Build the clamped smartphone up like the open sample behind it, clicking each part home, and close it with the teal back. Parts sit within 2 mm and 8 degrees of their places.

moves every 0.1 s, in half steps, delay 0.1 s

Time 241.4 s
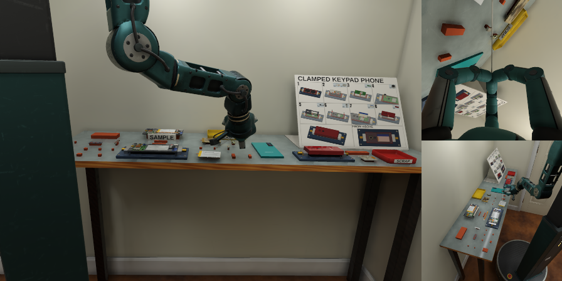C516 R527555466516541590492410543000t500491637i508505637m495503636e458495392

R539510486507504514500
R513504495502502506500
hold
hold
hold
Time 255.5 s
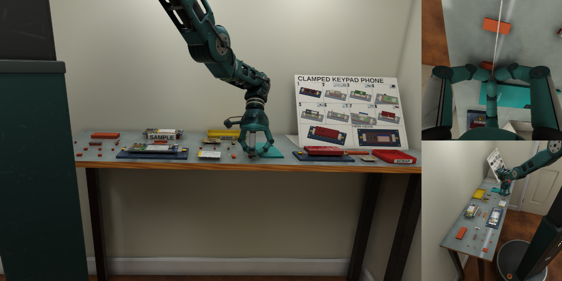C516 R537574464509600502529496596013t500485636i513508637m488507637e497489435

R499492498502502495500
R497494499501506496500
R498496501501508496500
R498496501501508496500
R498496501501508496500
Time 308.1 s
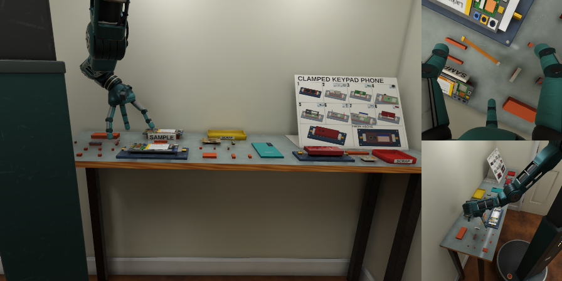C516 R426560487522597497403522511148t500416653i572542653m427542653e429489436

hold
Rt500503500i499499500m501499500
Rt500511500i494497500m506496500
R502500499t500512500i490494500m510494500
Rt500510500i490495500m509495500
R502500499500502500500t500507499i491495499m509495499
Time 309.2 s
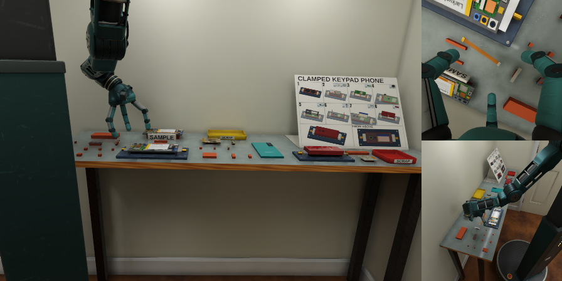C516 R426560487522597497403522511109t500434653i552530653m447531653e430489436

Rt500508500i490494500m510494500
R502500499500502500500t500508500i490494496m510494499
Rt500508500i490494491m510494494
Rt500508500i490494487m511494488
Rt500510499i489494488m511494485
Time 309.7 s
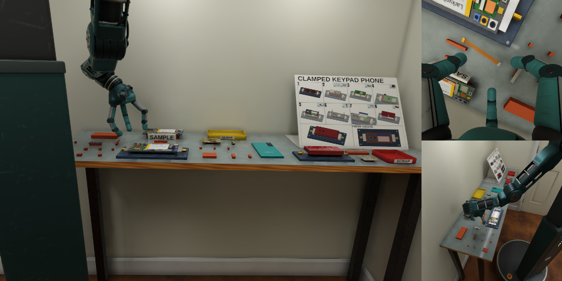C516 R427560486522597497403522512077t500446653i536521649m462522651e430489436

Rt500512493i490494492m510494489
Rt500512489i490495496m509495494
R501498497500502500500t500511487i492495499m509495499
Rt500512490m505497500
Rt500510494i495497500m504497500
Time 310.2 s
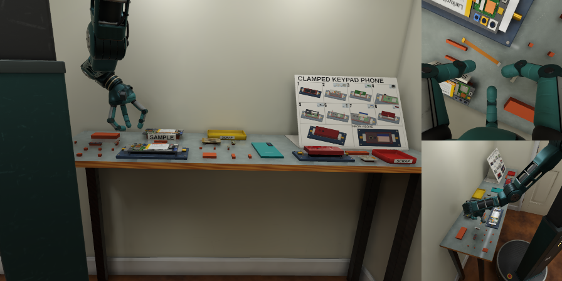C516 R427560486522597497403522513041t500464642i521512637m477513637e430489436

Rt500508498m504498500
Rt500505500
Rt500504500m502499500
hold
R502500499500502500500t500504498i496497497m505497497
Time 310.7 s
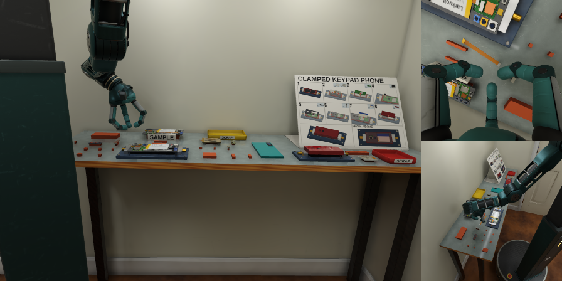C516 R427560486522597497403522513026t500476637i517510637m483510637e430489436

Rt500502500i501500500m501500500
Rt500502499i498499498m503498498
Rt500502501i502501501m498501501
hold
hold
R502498499500502500500
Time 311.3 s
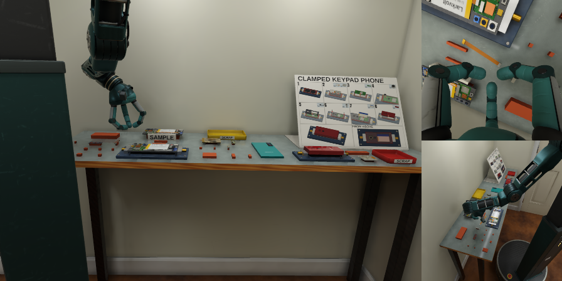C516 R427560486522597496404522514021t500481637i516509636m484509636e430489436

hold
hold
hold
R500506500
R500518500e499518498
R500532500e501538497
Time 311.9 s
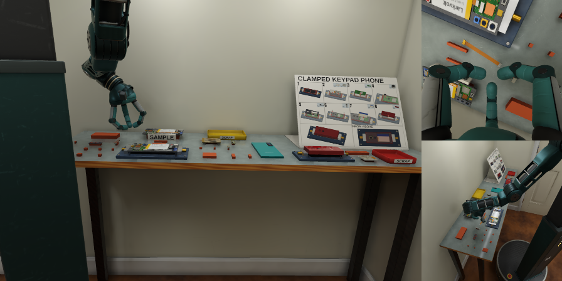C516 R427560486522597496404522515021t500481637i516509636m484509636e430489436

R500540500e501548497
R500538500e501540497
R500526500e501526497
hold
hold
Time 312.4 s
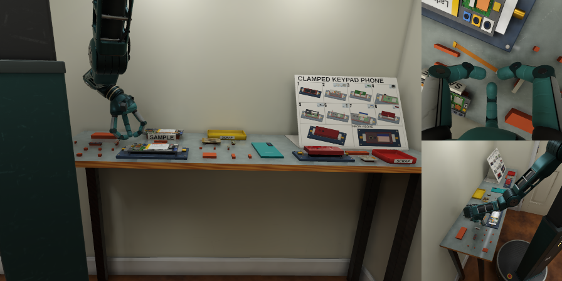C516 R427569486522597496404523515021t500481637i516509636m484509636e430499436

R500500500
hold
hold
R501510502
R501520502502500499500
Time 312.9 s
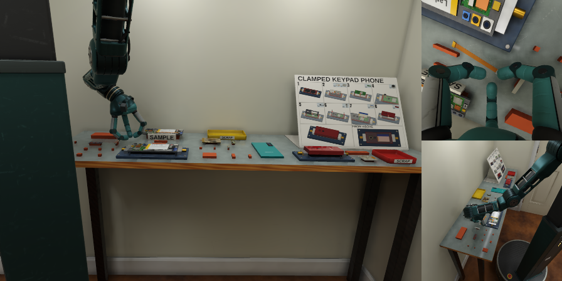C516 R427569486522597496404522515021t500481637i516509636m484509636e430499436

R500522500
R498520501
R498518501
R500516500
hold
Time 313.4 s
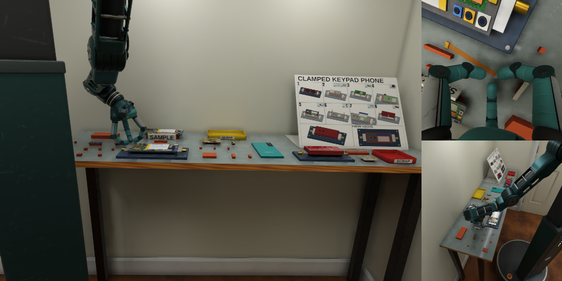C516 R427574486523597497404523515021t500481637i516509636m484509636e428496439

hold
R500500500
Rt500503500i498499500m502499500
Rt500505500i496498500m504498500
Rt500505500
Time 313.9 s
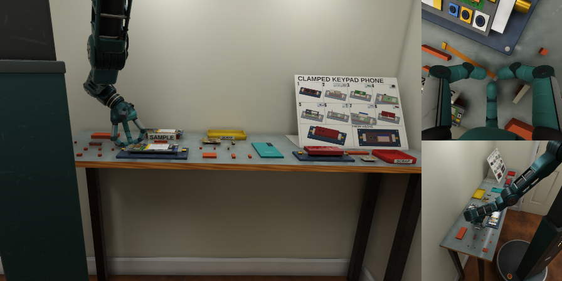C516 R427575486522597497404523515019t500482637i516509636m484509636e428496439

Rt500505500i496498500m504498500
Rt500501500i498499500m502499500
Rt500501498i497498498m503498498
Rt500504497i493496495m507496495
Rt500507494i489494491m511494491
Ri488493491m512493491
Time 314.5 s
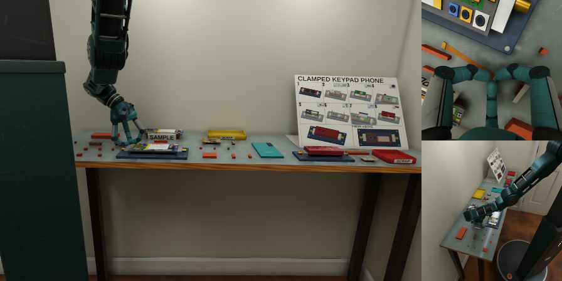C516 R427575486522597497404523515011t500488635i513507637m487507637e428496439

hold
Rt500501500
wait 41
R502494499
R502486499
R506480500
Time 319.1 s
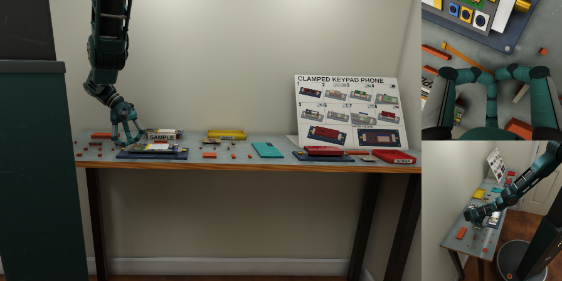C516 R427575486522597497404523515007t500494631i513507636m487507637e428496439

R513478502500496500500
R524484502500492500500
R535492502500488500500
R539498503500484500500
R540500505500482500500
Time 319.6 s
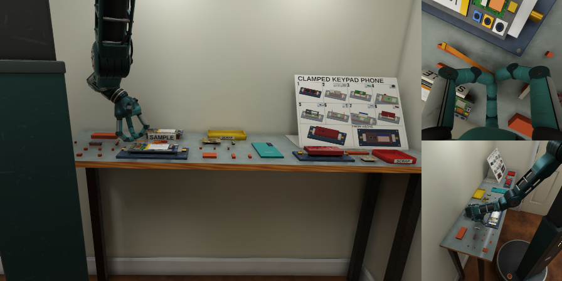C516 R432571487522597498403522510007t500494631i513507636m487507637e433501434

R536500504500486500500
R529500502500490500500
R518506502500494500500
R509510501
R504508501
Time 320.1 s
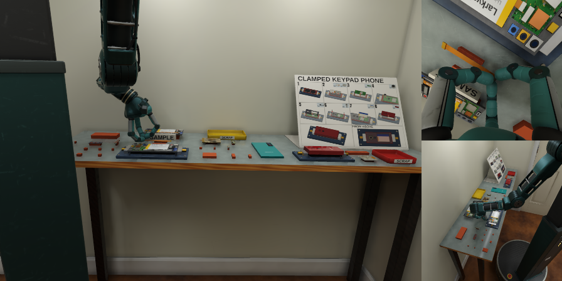C516 R440571488522598500402522499007t500494631i513507636m487507637e439506429

R502504499
hold
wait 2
R500502500
R500504500
R500504500
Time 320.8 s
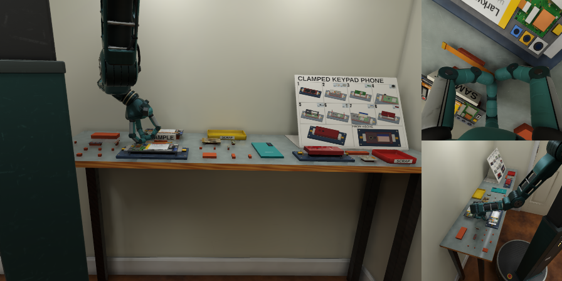C516 R441572488522598500403522498007t500494631i513507636m487507637e439506429

hold
hold
R500500500
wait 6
Rt500497502i492495494m508495494
Rt500491504i499499498m501499498
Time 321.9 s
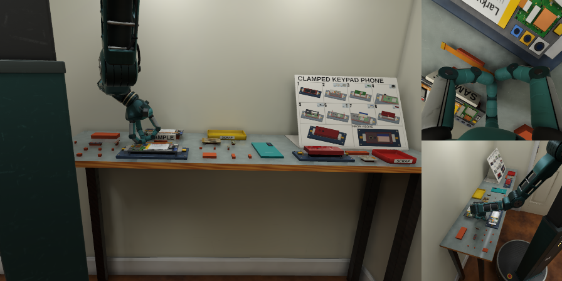C516 R441573488522598500402522498007t500494631i513507636m487507637e439505429

Rt500487505i504502500m496502500
Ri505503500m495503500
Ri505503501
hold
Rt500499500i501500500
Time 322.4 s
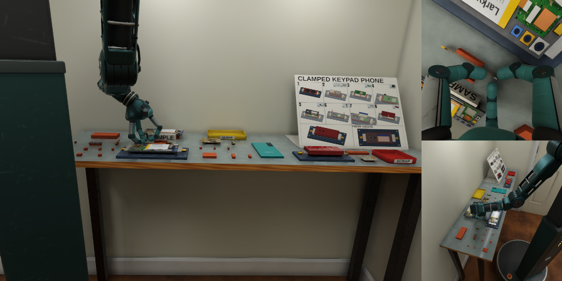C516 R441573488522598500402522498022t500481636i517510636m483510636e439505429

hold
hold
Rm501500500
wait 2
R500480500500498500500
R500464500500494500500
R497464499498486501500
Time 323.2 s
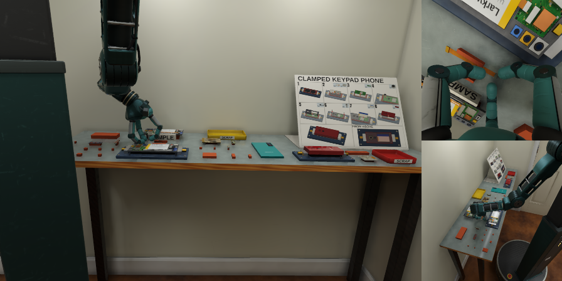C516 R441571488522598501402522498024t500480636i518510636m483510637e439506429

R497472499495478504500
R498476501494472507500
R496476501492466507500
R496478501492464507500
R496478501494462507500
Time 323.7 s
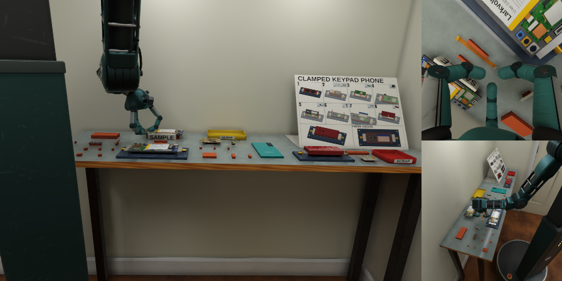C516 R440563488518598501404518476024t500480636i518510636m483510637e441509424

R496478499496462508500
R496476499496462508500
R496476499495464508500
R496476501496464508500
R496478501496462508500
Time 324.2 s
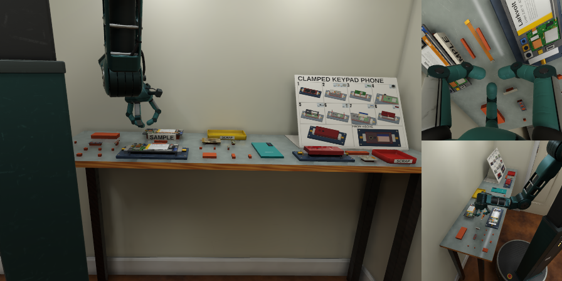C516 R439557488511599501418509444024t500480636i518510636m483510637e445511418

R496478501496462508500
R498476501498462507500
R496476499498462507500
R496480499498466507500
R498484501500472506500
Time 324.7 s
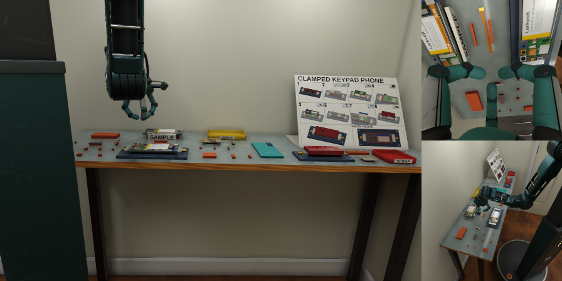C516 R438551488504600501439503421024t500480636i518510636m483510637e448513415

R498488501499480504500
R498490501499486503500
R498494501501492502500
hold
hold
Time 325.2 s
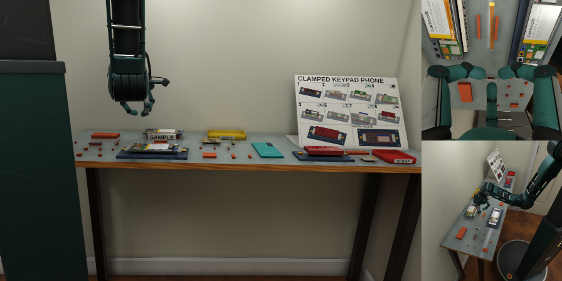C516 R437548488500600500457501410024t500480636i518510636m483510637e449513414

hold
R500504500
R500516500e501516502
R500532500e499534503
R500546500e500544500
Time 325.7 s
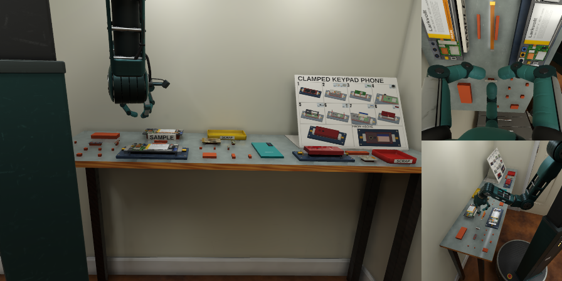C516 R437549488500600501457501410024t500480636i518510636m483510637e449514413

R500552500e501544497
R500550500e501542497
R500544500e500540500
R500538500e501540502
R500540500e500542500
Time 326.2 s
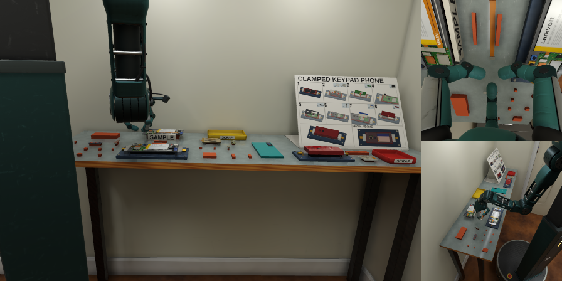C516 R437563488500600501457501410024t500480636i518510636m483510637e449526413

R500538500e499542503
R499530498e499542504
R500514500
hold
hold
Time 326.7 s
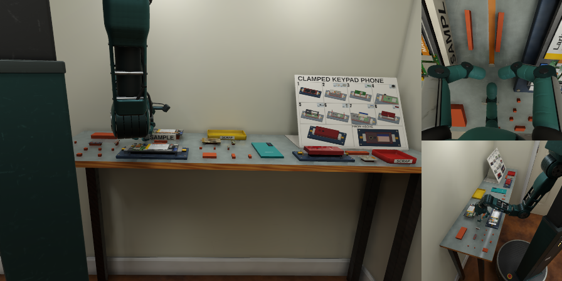C516 R437570488500600501457501410024t500480636i518510636m483510637e449536413

hold
hold
R500510500498500501500
R501518497497500499500
R501518497
R500518500
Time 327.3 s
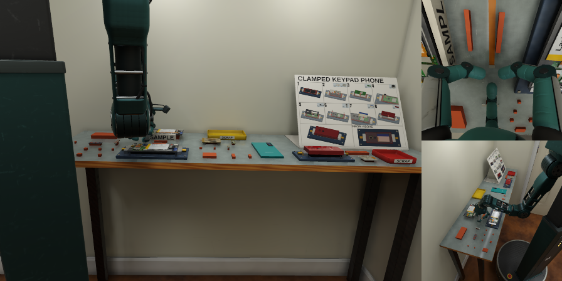C516 R437572488500600500457500410024t500480636i518510636m483510637e449536413

R500516500
R500516500
hold
hold
hold
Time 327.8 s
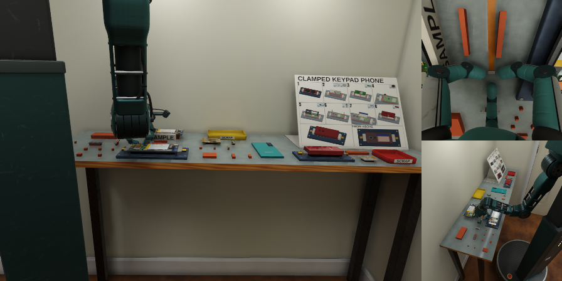C516 R437576488501600500457500410024t500480636i518510636m483510637e449536412

Rt500505500i496498500m504497500
hold
Ri496498500m504497500
Rt500504500i496497500m505497500
Rt500504500i496497500
Rt500500499i499499499m501499499
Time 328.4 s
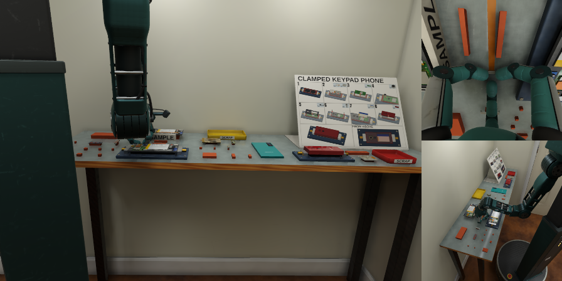C516 R437576488501600500457500410013t500485636i513508637m488507637e450536412

Rt500503497i494497495m504498496
Rt500506495i490494492m508495493
Rt500509494i488493491m510494492
Rm507496495
Rt500510494i487493491m504498498
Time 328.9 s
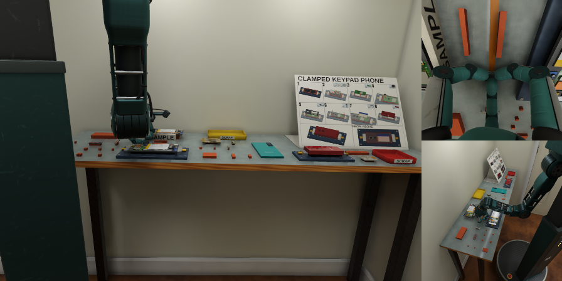C516 R437576488501600500457500410006t500485636i513507636m496502631e450536412

hold
Rt500510493
hold
hold
R500494500t500508494i489494492m499501501
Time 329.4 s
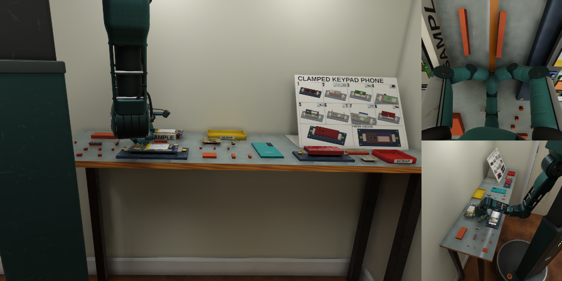C516 R437576488501600500457500410003t500486637i513507637m499500629e449536412

R500486500
R500478500t500508495m498501502
R500474500i490494493
R500472500
R500472500
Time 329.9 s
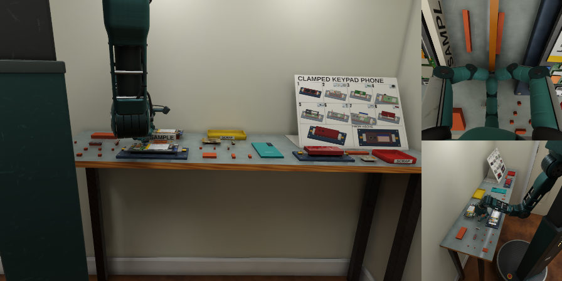C516 R437572488501600500457500410004t500486637i513507637m498501630e449536413

R500482500498500501500
Rt500507495i491494493
hold
hold
R482500504
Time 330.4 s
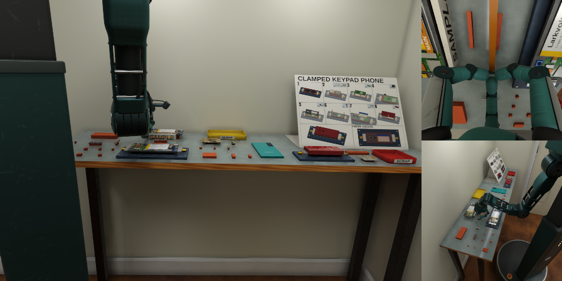C516 R437568488500600499457499410005t500486637i513507637m498501631e449535415

R463500509
R440500516
R425500521502502499500
R415500523
R412498521500502500500
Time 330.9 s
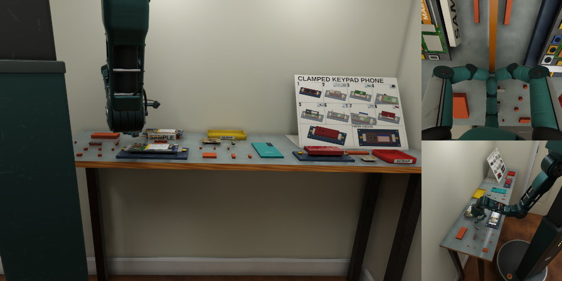C516 R425568491501600499457500410005t500486637i513507637m498501631e443533420

R412498521
R411500524501502502500
R411500524
R410498522
R412498521500502500500
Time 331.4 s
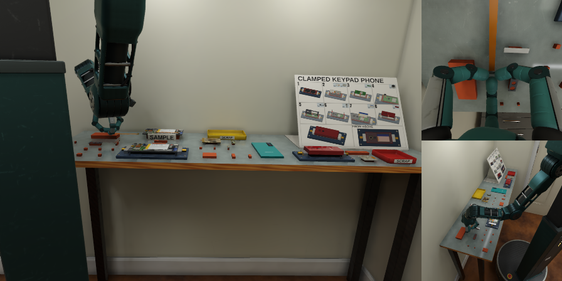C516 R404568497501600499455500411005t500486637i513507637m498501631e430525429

R413500523
R418500521
R428500518
R445502514503502501500
R463506509
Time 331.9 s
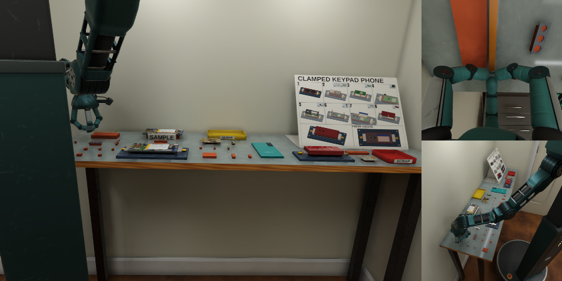C516 R379568503501600499454500411005t500486637i513507637m498501631e414511439

R480516503
R492522503
hold
R502506499
hold
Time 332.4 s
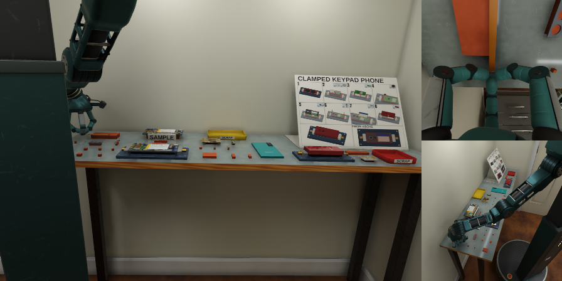C516 R373571505501600500454500411005t500486637i513507637m498501631e410505441

R502500499
hold
R500500500
R499502498500498500500
R499502498
hold
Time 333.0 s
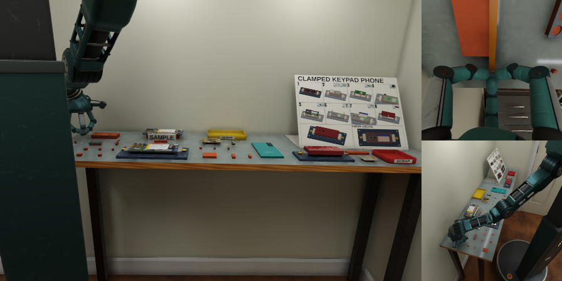C516 R373572505500600500454500411005t500486637i513507637m498501631e410505441

hold
Rt500505496i494496495
Rt500502499i498498499
Rt500499500i501500500
Rt500498500i501501500m499501500
Rt500497500i502501500m498501500
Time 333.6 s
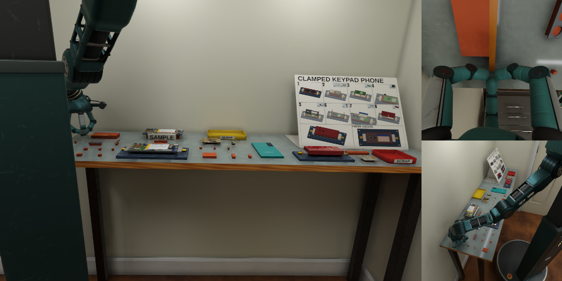C516 R373572504500600500454500411005t500485637i513507637m498501631e410505441

Rt500495500i504502500m492505502
Rt500495500i505503500m488507504
Ri503502499m488507504
Rt500499499m492505503
hold
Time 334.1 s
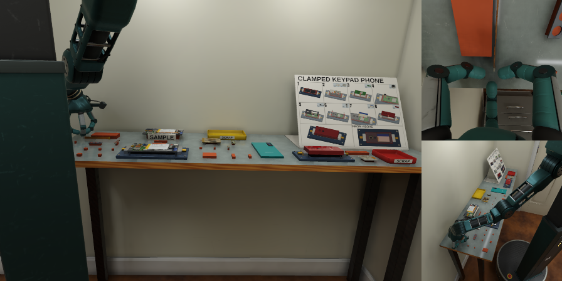C516 R373572504500600500454500411022t500479637i517510637m486508635e410505441

Rm498501501
hold
hold
R500502500500504500500
R500504500500508500500t500503499i497498498m503498499
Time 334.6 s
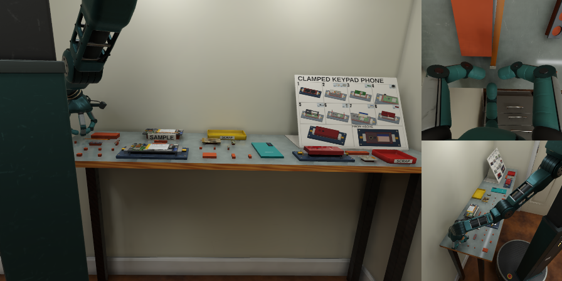C516 R373572504500600500454500411024t500480636i517510636m483510636e410505441

R499506498500508500500t500502500i499499500m501500500
R499506498498508501500t500503499i496498498m504498498
R499506498498508501500t500499501i501500501m499500501
R500508500500508500500t500499501
R500512500t500499501
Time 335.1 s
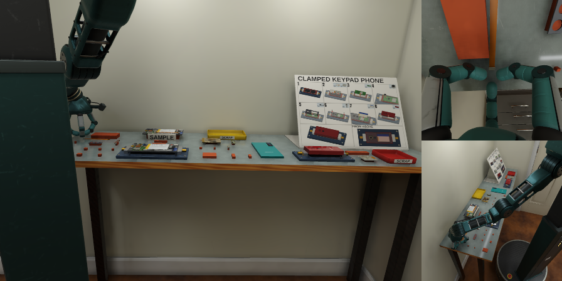C516 R373574504500600500447500415019t500482636i515509635m485509635e409503442

R500512500
R500508500
hold
hold
Rt500503500i498499500m502499500
Rt500505500i496498500m504498500
